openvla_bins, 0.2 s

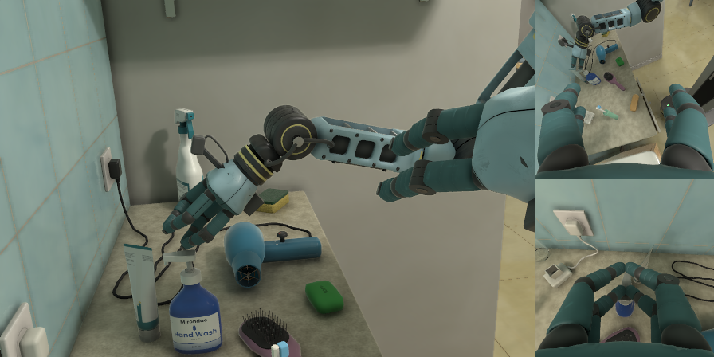R -131 80 828, -74 67 9, -15 -30 94, 0, tips 19 -6 131, 19 7 130, -19 8 130, -19 -6 130. L 158 11 401, -2 28 96, 95 30 -7, 112, tips 19 66 131, 19 -66 131, -19 -66 131, -19 66 131. Camera 524, -6 -95 -31

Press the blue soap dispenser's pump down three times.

129 137 131 128 128 128 0 128 128 128 128 128 128 128 128 128 128 128 128 128 128 128 128 128 128 255 128 128 128 128 128 128 128 128 128 128 128 128
